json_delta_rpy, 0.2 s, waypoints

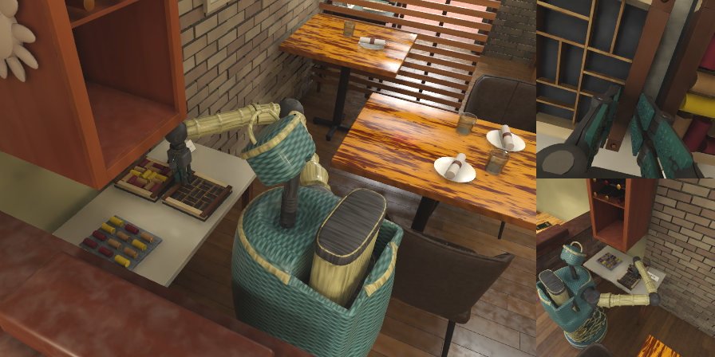R 666 -221 48, 1 -7 -100, 100 10 0, 25. Base. Camera -338 755 1202, 40 -66 -64, -83 -55 5

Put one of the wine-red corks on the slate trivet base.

{"arm": {"position": {"x": 2.8, "y": 13.9, "z": 20.0}, "rotation": {"roll": 0.8, "pitch": 0.1, "yaw": 0.0}}, "base": {"forward": 0.7, "left": 0.0, "turn_left": 0.0}}
